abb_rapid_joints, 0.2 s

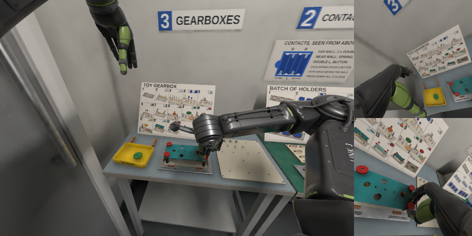R joints 122 60 -115 134 72 -101 118, 390 -297 62, -1 -2 -100, 64 -77 0, 17, tips 14 31 124, 23 62 125, 6 63 125, -10 43 56, -22 42 51. L joints 132 -10 -82 31 96 -92 27, 523 -82 390, -1 0 -100, -94 34 1, 96, tips 15 12 123, 21 -106 124, 4 -106 125, -13 -107 121, -28 -104 102. Torso joints 258. Base. Camera 103 -41 445, 79 -37 -50, -42 -91 0
T_ROB_R: MoveAbsJ [122.4,60.3,-115.2,133.7,71.5,-101.3,117.5], vmax, fine, tool0;
T_ROB_R: g_MoveTo 16.7;
T_ROB_R: Set_thumb [14.0,30.9,124.1];
T_ROB_R: Set_index [23.4,61.8,125.2];
T_ROB_R: Set_middle [6.0,63.3,125.1];
T_ROB_R: Set_ring [-9.9,43.1,55.8];
T_ROB_R: Set_little [-21.9,42.0,50.6];
T_ROB_L: MoveAbsJ [131.8,-9.7,-81.6,31.4,96.2,-91.6,26.6], vmax, fine, tool0;
T_ROB_L: g_MoveTo 96.0;
T_ROB_L: Set_thumb [14.7,12.2,123.0];
T_ROB_L: Set_index [21.4,-106.2,124.1];
T_ROB_L: Set_middle [4.1,-105.9,125.5];
T_ROB_L: Set_ring [-12.8,-107.3,121.4];
T_ROB_L: Set_little [-28.4,-104.2,102.4];
Set_torso [258.2];
Set_base [0.0,0.0,0.0];

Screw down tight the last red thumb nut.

T_ROB_R: MoveAbsJ [123.0,49.5,-119.1,124.2,85.0,-108.3,143.6], vmax, fine, tool0;
T_ROB_R: g_MoveTo 1.7;
T_ROB_R: Set_thumb [16.7,47.8,119.1];
T_ROB_R: Set_index [22.0,54.0,122.9];
T_ROB_R: Set_middle [5.8,55.3,122.0];
T_ROB_R: Set_ring [-10.1,43.3,55.7];
T_ROB_R: Set_little [-21.6,42.0,50.6];
T_ROB_L: MoveAbsJ [131.7,-9.6,-81.6,31.8,96.2,-91.6,26.8], vmax, fine, tool0;
T_ROB_L: Set_thumb [14.8,11.5,123.4];
T_ROB_L: Set_index [21.3,-105.9,124.2];
T_ROB_L: Set_middle [4.1,-106.1,125.5];
T_ROB_L: Set_ring [-12.7,-106.5,121.4];
T_ROB_L: Set_little [-27.9,-103.4,102.7];
